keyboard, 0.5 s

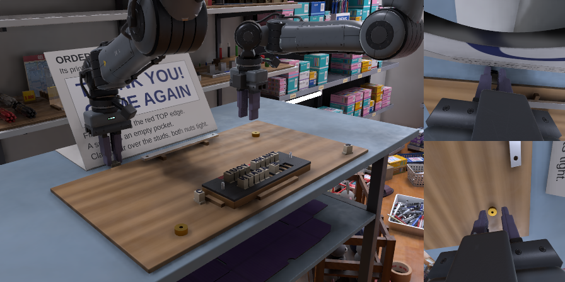R 91 300 1028, 0 100 0, -68 0 74, 28. L -249 358 871, 0 100 0, 79 0 61, 15. Base. Camera 1177, -1 34 94, 100 3 0

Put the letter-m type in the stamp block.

L> d1 r43 s1 e3 x15
